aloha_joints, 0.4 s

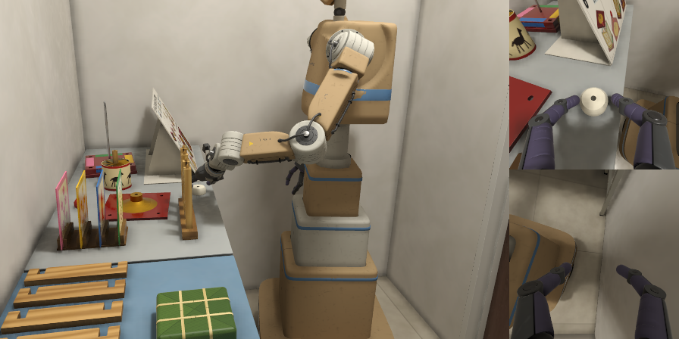R joints -46 12 -1 96 -2 -25 87, 114 -332 612, 40 -1 -92, 25 -96 12, 69, tips 0 -43 146, 0 42 147. L joints 26 34 -28 77 -55 -5 115, 461 181 815, 38 -69 -61, -88 -48 0, 47, tips 0 34 145, 0 -30 145. Torso joints 530. Base. Camera 307 1568 1341, -2 -95 -32, -100 1 2
[0.451, 0.592, -0.496, 1.349, -0.964, -0.082, 2.012, 0.37, 0.000, 0.034, 0.145, 0.000, -0.030, 0.145, -0.795, 0.207, -0.024, 1.668, -0.043, -0.443, 1.511, 0.54, 0.000, -0.043, 0.146, 0.000, 0.042, 0.147, 0.530, 0.000, 0.000, 0.000]

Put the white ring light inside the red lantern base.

[0.459, 0.561, -0.519, 1.280, -0.934, -0.071, 1.961, 0.49, 0.000, 0.039, 0.146, 0.000, -0.039, 0.146, -0.795, 0.207, -0.024, 1.668, -0.043, -0.443, 1.511, 0.55, 0.000, -0.043, 0.146, 0.000, 0.043, 0.147, 0.530, 0.000, 0.000, 0.000]
